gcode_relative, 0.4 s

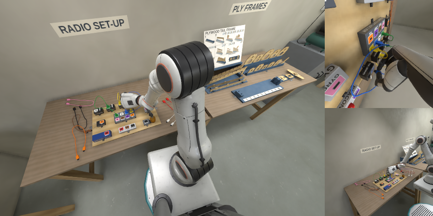R 618 245 65, 86 1 -51, -6 100 -8, 0, tips 19 50 158, 27 76 157, 9 65 88, -14 61 79, -32 60 72. Base. Camera 12 139 714, 57 -15 -81, -25 -97 0

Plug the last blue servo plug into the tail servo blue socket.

G91 G1 X-5.1 Y-3.7 Z36.4 A-0.1 B2.0 C-0.4 S0.0
M100 (thumb) -2.0 -11.1 7.0
M100 (index) -2.4 10.0 7.0
M100 (middle) 0.0 0.3 0.5
M100 (ring) 0.1 0.9 -0.3
M100 (little) -0.7 1.0 -1.1
